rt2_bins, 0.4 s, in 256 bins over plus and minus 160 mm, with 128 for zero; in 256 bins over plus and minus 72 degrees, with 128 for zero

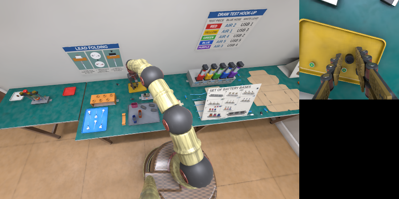R 728 347 33, 0 0 -100, -47 88 0, 28. Base. Camera 49 197 930, 51 0 -86, 1 -100 0

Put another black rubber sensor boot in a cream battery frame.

0 128 128 128 128 128 128 227 128 128 128
